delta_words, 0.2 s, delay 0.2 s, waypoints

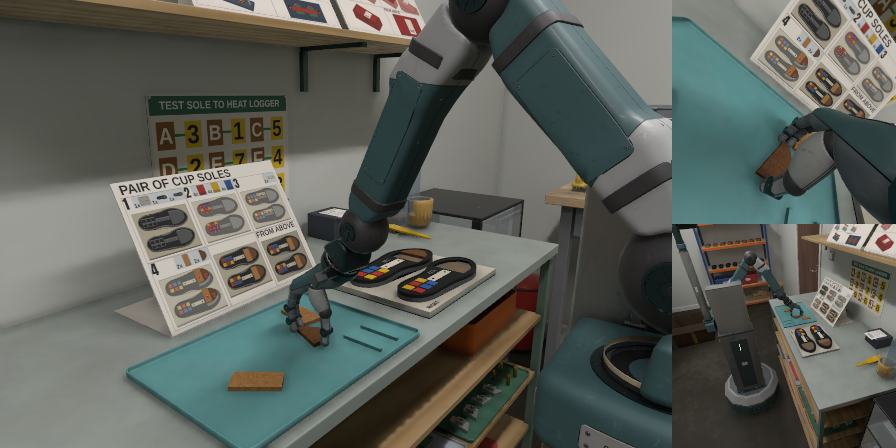R -47 404 803, 0 100 0, -68 0 73, 60, tips 15 9 125, 24 83 126, 6 85 125. Base. Camera 422, 0 25 97, 100 0 0

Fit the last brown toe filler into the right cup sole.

R up 10 near 1 tipaway 0 close 17t500508500i500498500m500494500 B500500500
